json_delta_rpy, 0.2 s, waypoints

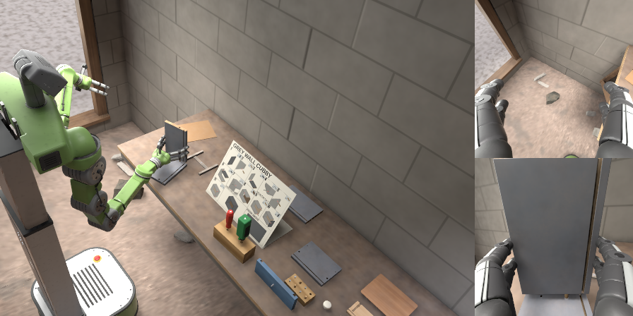R 626 44 921, 95 32 2, 32 -95 0, 123, tips 18 -69 147, 18 70 147, -18 70 147, -18 -69 147. L 455 552 1049, 61 35 -71, 50 -87 0, 126, tips 18 84 140, 18 -84 141, -18 -84 141, -18 84 141. Base. Camera -278 -1310 2340, 52 52 -67, 76 -65 8

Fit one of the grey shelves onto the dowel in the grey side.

{"right": {"position": {"x": -0.2, "y": -0.1, "z": -4.8}, "rotation": {"roll": 0.2, "pitch": 0.2, "yaw": 0.0}, "grip": 0.86, "thumb": {"thumb_x": 0.0, "thumb_y": 46.1, "thumb_z": 1.1}, "index": {"index_x": 0.0, "index_y": -72.9, "index_z": -6.1}, "middle": {"middle_x": 0.0, "middle_y": -71.7, "middle_z": -6.0}, "ring": {"ring_x": 0.0, "ring_y": 68.2, "ring_z": -6.8}}, "left": {"position": {"x": 0.1, "y": -0.1, "z": 0.2}, "index": {"index_x": 0.0, "index_y": -0.3, "index_z": -0.1}, "middle": {"middle_x": 0.0, "middle_y": -0.3, "middle_z": -0.1}, "ring": {"ring_x": 0.0, "ring_y": -0.4, "ring_z": -0.3}}, "base": {"forward": 0.0, "left": 0.1, "turn_left": 0.0}}
